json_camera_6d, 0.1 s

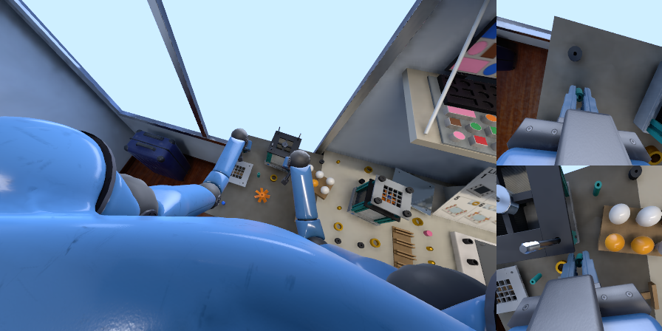R 217 19 848, 11 18 98, 92 35 -17, 15. L -23 -96 989, 8 17 98, 96 24 -12, 15. Base. Camera 871, 0 -45 -89
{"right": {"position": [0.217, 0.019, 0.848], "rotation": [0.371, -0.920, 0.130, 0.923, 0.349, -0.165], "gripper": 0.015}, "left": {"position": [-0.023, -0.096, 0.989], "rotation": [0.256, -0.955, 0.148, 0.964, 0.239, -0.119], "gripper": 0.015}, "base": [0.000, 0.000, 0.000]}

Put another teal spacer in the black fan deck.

{"right": {"position": [0.217, 0.014, 0.829], "rotation": [0.355, -0.924, 0.141, 0.929, 0.333, -0.161], "gripper": 0.000}, "left": {"position": [-0.023, -0.100, 0.981], "rotation": [0.256, -0.955, 0.149, 0.964, 0.239, -0.119], "gripper": 0.000}, "base": [0.000, 0.000, 0.000]}
